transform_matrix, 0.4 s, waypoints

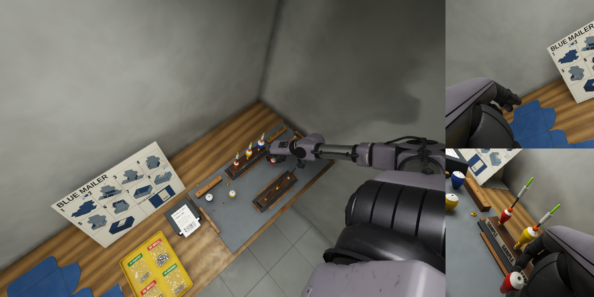R 257 -543 124, 2 1 -100, 98 21 2, 10, tips 15 29 124, 22 63 126, 5 44 66, -12 42 59, -27 39 54. L 450 340 395, 0 0 -100, -100 0 0, 96, tips 15 12 123, 26 -105 124, 5 -106 125, -16 -106 122, -40 -102 103. Base. Head -54 60. Camera 199 -54 987, 29 -40 -87, -81 -58 0
right matrix: -0.213 0.977 0.021 0.257 0.977 0.213 0.008 -0.543 0.004 0.022 -1.000 0.124; gripper: 0.010; thumb: 0.015 0.029 0.124; index: 0.022 0.063 0.126; middle: 0.005 0.044 0.066; ring: -0.012 0.042 0.059; little: -0.027 0.039 0.054
left matrix: 0.000 -1.000 0.000 0.450 -1.000 0.000 -0.001 0.340 0.001 0.000 -1.000 0.395; gripper: 0.096; thumb: 0.015 0.012 0.123; index: 0.026 -0.105 0.124; middle: 0.005 -0.106 0.125; ring: -0.016 -0.106 0.122; little: -0.040 -0.102 0.103
base: 0.000 0.000 0.000
head: -0.948 1.052

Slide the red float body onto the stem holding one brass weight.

right matrix: 0.008 1.000 0.028 0.291 1.000 -0.008 0.005 -0.487 0.005 0.028 -1.000 0.166; gripper: 0.000; thumb: 0.016 0.036 0.122; index: 0.022 0.056 0.124; middle: 0.005 0.045 0.066; ring: -0.011 0.041 0.060
left matrix: 0.000 -1.000 0.000 0.450 -1.000 0.000 0.000 0.340 0.000 0.000 -1.000 0.396
